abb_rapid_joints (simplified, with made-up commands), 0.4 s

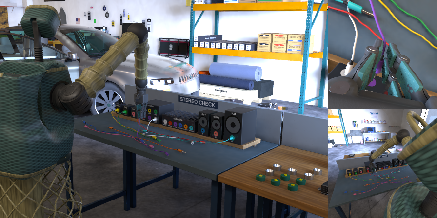R joints 129 8 24 93 -34 -46 38, 797 -92 87, -1 0 -100, 5 100 0, 11. Torso joints 669. Camera -1292 -1556 711, 83 51 -22, 53 -85 1
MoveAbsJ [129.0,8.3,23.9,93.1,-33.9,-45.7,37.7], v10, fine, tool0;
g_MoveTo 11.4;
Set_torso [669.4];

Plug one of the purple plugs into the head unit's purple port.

MoveAbsJ [127.0,6.6,21.7,91.0,-31.7,-43.8,43.9], v80, fine, tool0;
g_MoveTo 0.4;
